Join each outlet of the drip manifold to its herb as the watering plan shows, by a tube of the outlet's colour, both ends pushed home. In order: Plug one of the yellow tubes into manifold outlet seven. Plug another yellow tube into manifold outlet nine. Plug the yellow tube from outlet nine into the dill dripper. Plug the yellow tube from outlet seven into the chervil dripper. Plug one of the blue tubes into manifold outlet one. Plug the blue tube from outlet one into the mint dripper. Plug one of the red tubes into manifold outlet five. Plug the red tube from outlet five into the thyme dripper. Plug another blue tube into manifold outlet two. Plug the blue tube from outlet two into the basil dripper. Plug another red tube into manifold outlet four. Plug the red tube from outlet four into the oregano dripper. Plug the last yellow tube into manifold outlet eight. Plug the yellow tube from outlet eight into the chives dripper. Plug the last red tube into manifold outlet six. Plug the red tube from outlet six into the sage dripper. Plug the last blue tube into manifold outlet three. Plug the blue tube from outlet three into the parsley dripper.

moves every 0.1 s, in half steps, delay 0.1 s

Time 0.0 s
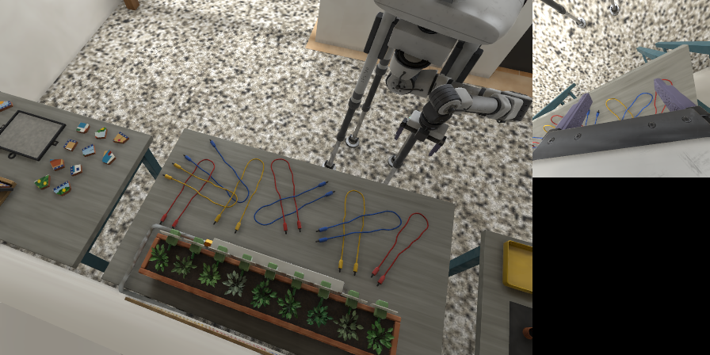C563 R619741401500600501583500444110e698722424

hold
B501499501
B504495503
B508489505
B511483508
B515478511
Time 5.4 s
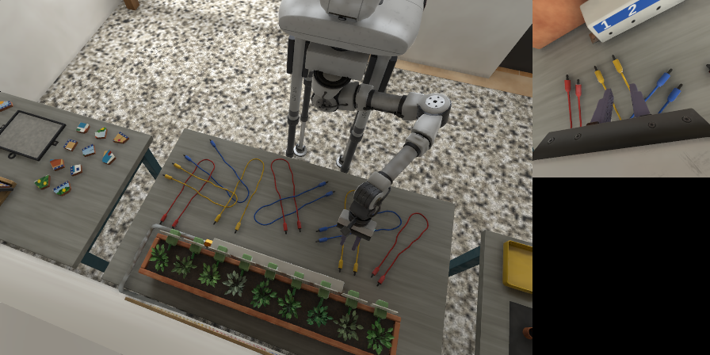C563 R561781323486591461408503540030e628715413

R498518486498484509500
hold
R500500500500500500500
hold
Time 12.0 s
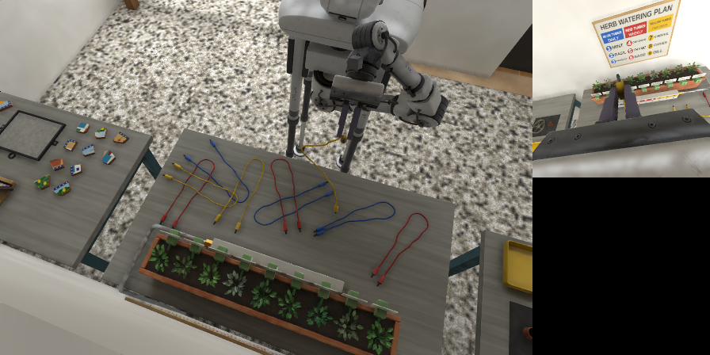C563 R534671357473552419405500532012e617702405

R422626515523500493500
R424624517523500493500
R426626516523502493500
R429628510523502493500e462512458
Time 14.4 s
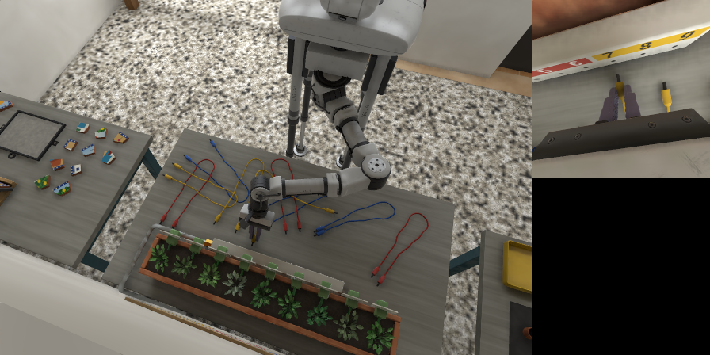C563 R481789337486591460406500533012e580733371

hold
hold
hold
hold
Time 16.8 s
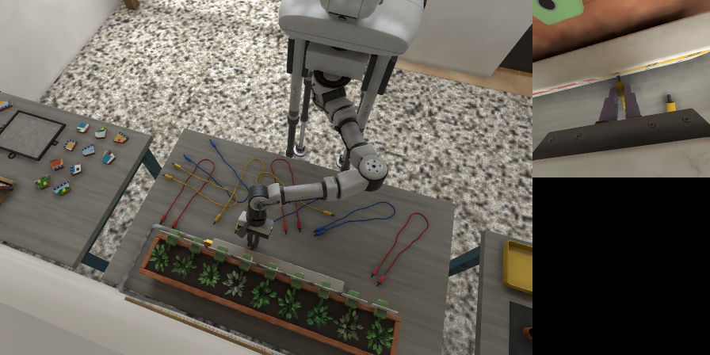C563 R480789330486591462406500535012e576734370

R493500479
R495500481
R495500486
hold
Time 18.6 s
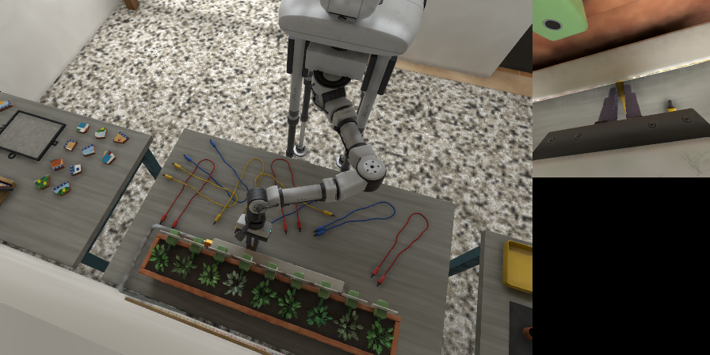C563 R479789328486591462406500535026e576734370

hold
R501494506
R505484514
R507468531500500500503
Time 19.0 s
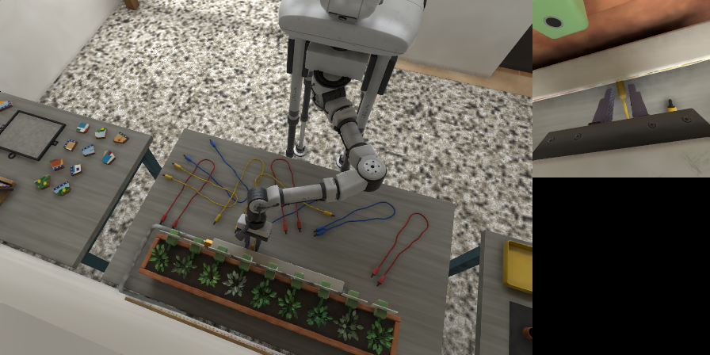C563 R479788329486591462406500535026e577733370

R508452552
R496456570500502500500
R474480582499502502500
R455504584499502502500
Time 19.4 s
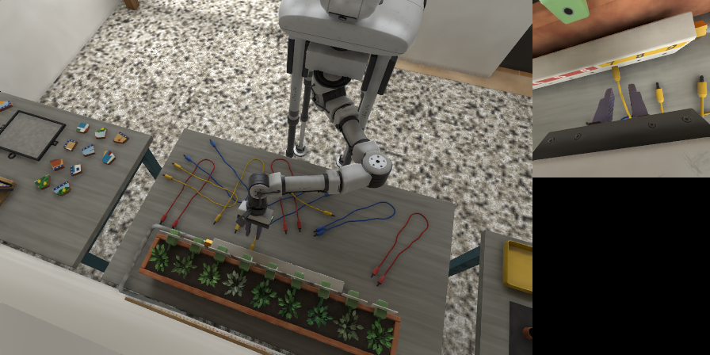C563 R479780341485591462407500536029e578728371

R449516579500504500500
R456516567500504500500
R470512545
R483506525
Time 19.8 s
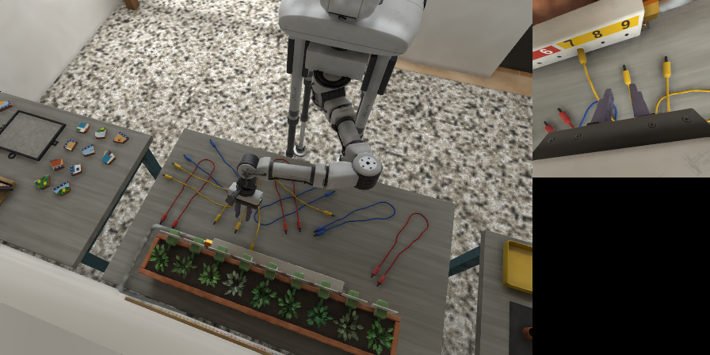C563 R470783357484591461408500538029e568728368

R493502509500500500500
hold
hold
hold
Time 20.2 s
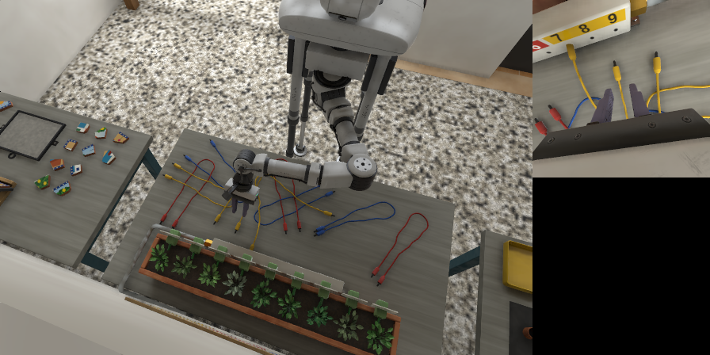C563 R468783359484591461407500538029e567728368

R499506489
R496514479
R493524467500498500500
R492532461500496500500
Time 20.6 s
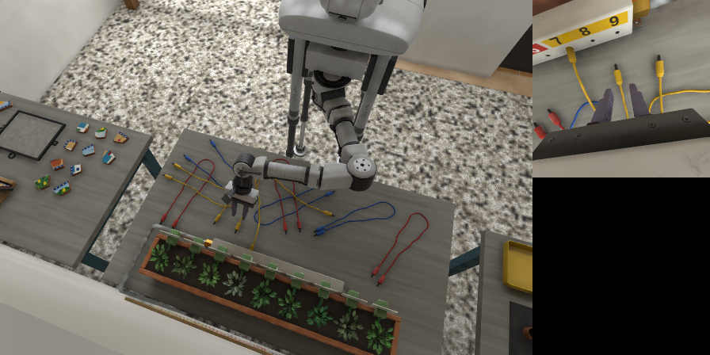C563 R467787354485591461407500537029e567730368

R493534469
R495534484
R498524493
R500516497
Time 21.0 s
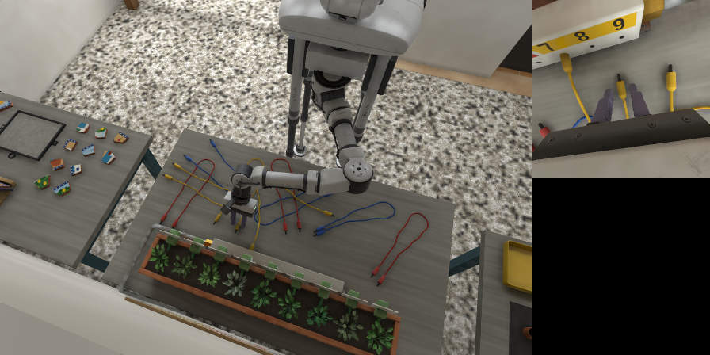C563 R466793350485591461407500536029e566734367

hold
R500502500
R500500500500500500471
hold
hold
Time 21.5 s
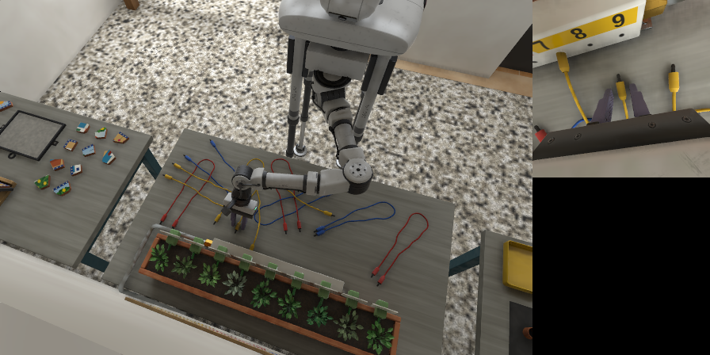C563 R466793350485591461407500536022e566734367

hold
hold
hold
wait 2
R500484500
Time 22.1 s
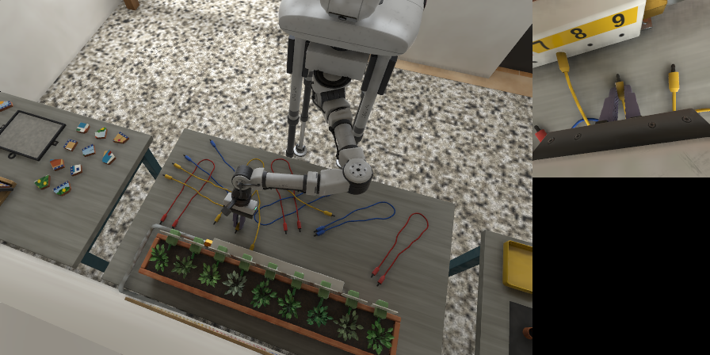C563 R466793350485591461407500536012e566734367

R497466500
R497438500
R494416501
R484418501500498500500
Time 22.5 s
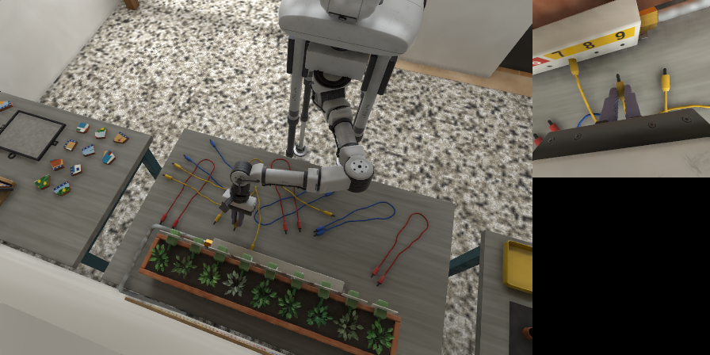C563 R465779350485591461407500536012e565728368

R473440499500496500500
R471498492500496500500
R477550484
R485572481500498500500
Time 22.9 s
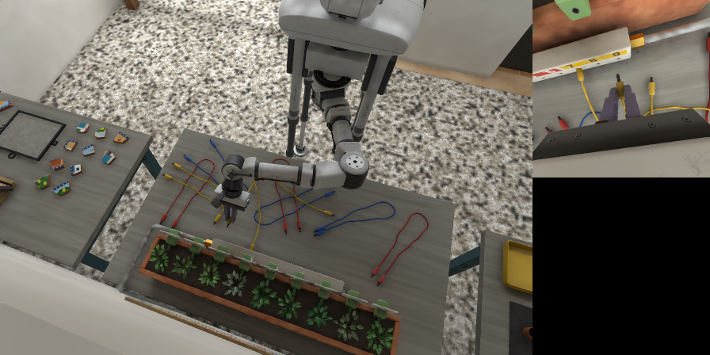C563 R460779349486591461406500534012e559727367

R489564481
R495546486
R497528490
R498512496
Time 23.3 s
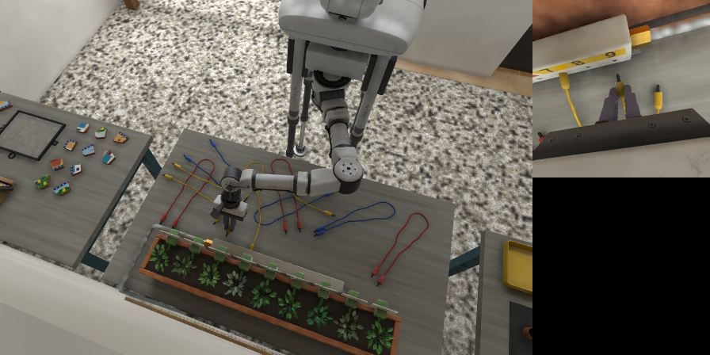C563 R459790345486591461406500533012e557732367

R500504500
hold
R500500500
R498500499
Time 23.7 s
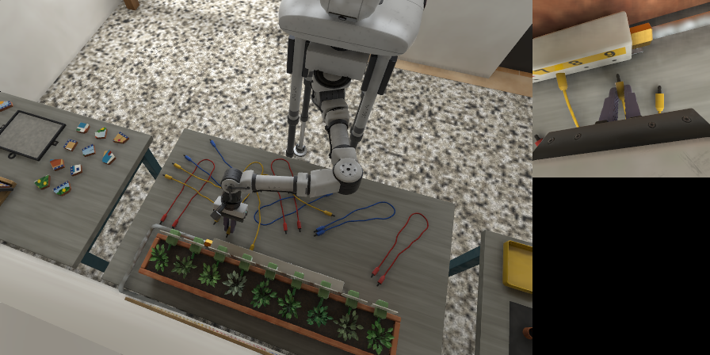C563 R459790345486591461406500533012e557732367

R498500493
R495500484
R493500477
R490500474497500500500
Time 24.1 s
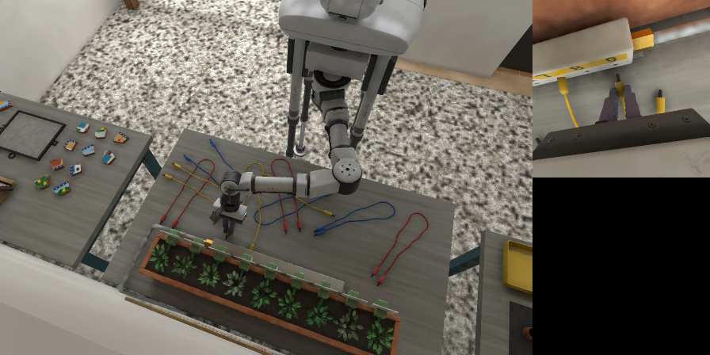C563 R458790342486591461406500533012e556732367

R491500475
R493500477
R494500478
R492500478
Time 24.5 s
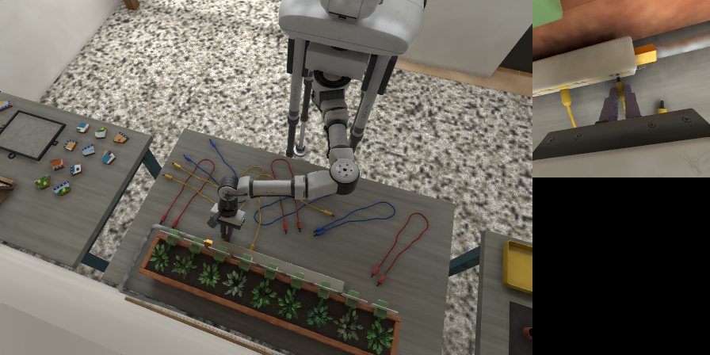C563 R456790338486591460406500533012e555733367

R493500479
R494500482
R495500486
hold
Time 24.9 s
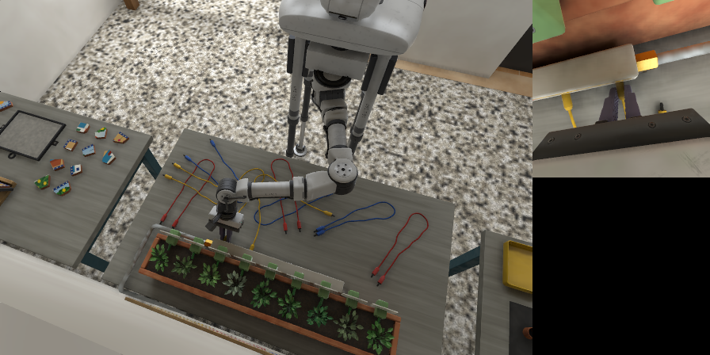C563 R455790337487591461406500533012e554733367

hold
R498500493
R500500500
R502500501
hold
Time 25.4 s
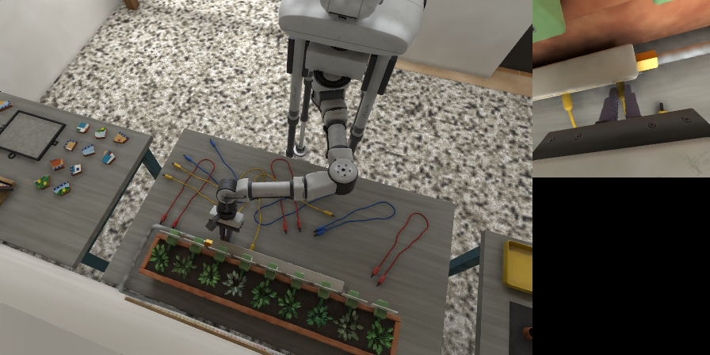C563 R455790337486590460406500533012e554733367

hold
R502500501501500498515
R502500501501500498514
hold
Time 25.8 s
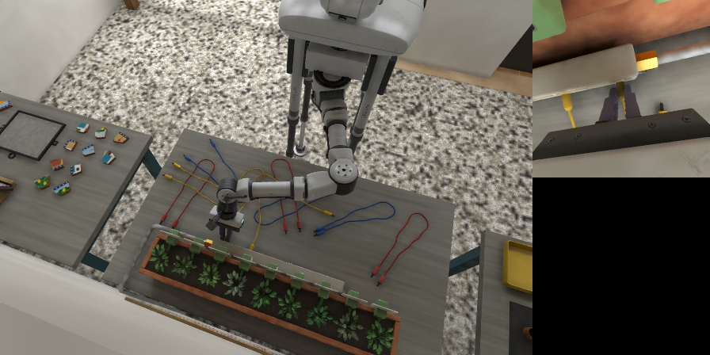C563 R455790337486591460406500534012e554733367

hold
hold
hold
R501494508
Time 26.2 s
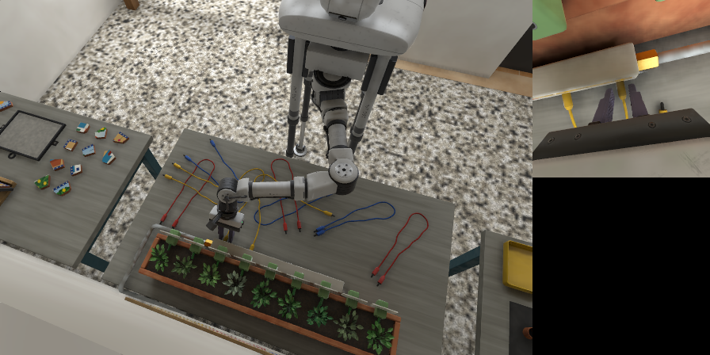C563 R456790337486591460406500533026e554733367

R505480519
R508464539500502500503
R507450566500508500500
R492462588500518500500
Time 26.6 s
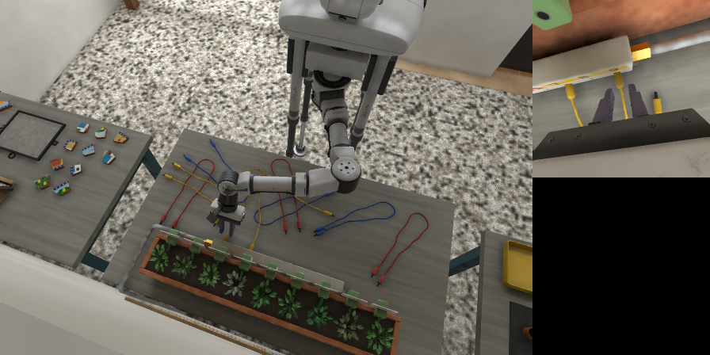C563 R457783345485590460407500536028e557729367

R474490599500530500500
R467512588503532500500
R474514563501524498500
R485510536500514500500
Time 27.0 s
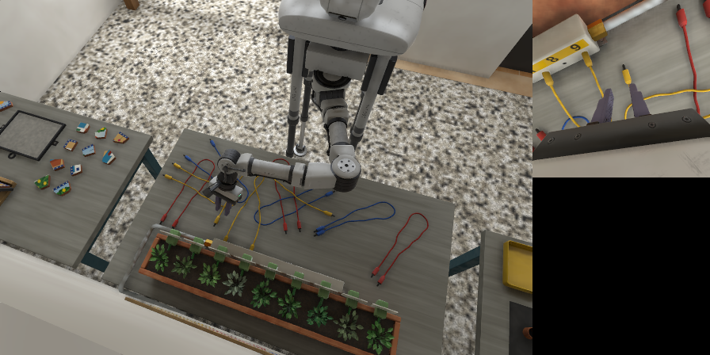C563 R452783363477591464416500554029e554728367

hold
hold
hold
R495504491504496498500
